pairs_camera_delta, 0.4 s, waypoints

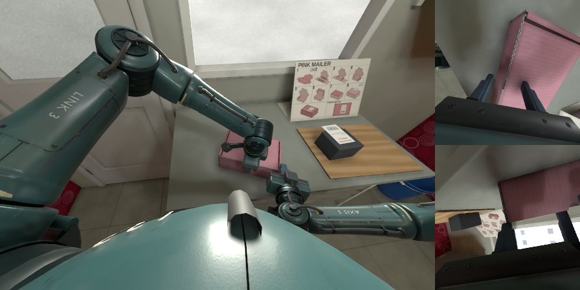R 235 82 519, 28 -45 85, -95 -23 19, 0. L 119 63 551, 6 43 90, 25 -88 41, 60. Base. Head 7 49. Camera 534, 0 -66 -75

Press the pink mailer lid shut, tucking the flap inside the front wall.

R: position x=+10 y=-16 z=-26 rotation rx=-5.6 ry=+1.3 rz=+5.2 grip=+40 | L: position x=-10 y=-33 z=-37 rotation rx=-0.7 ry=-0.3 rz=+0.5 grip=-1 | base forward=+0 left=+0 turn_left=+0.0 | head pan=+0.1 tilt=+0.0
